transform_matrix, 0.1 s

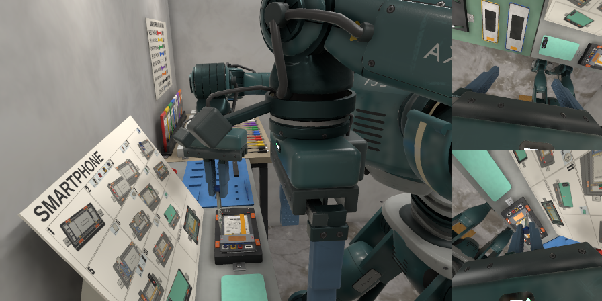R 391 21 966, 0 0 -100, 94 -35 0, 13. L 301 315 1051, 0 0 -100, 0 -100 0, 110. Base. Camera 368 562 1248, 1 -94 -35, -100 1 -5
right matrix: 0.350 0.937 0.000 0.391 0.937 -0.350 -0.001 0.021 -0.001 0.000 -1.000 0.966; gripper: 0.013
left matrix: 1.000 0.000 -0.001 0.301 0.000 -1.000 0.000 0.315 -0.001 0.000 -1.000 1.051; gripper: 0.110
base: 0.000 0.000 0.000

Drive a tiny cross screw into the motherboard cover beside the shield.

right matrix: 0.350 0.937 0.000 0.390 0.937 -0.350 -0.001 0.021 -0.001 0.000 -1.000 0.964; gripper: 0.000
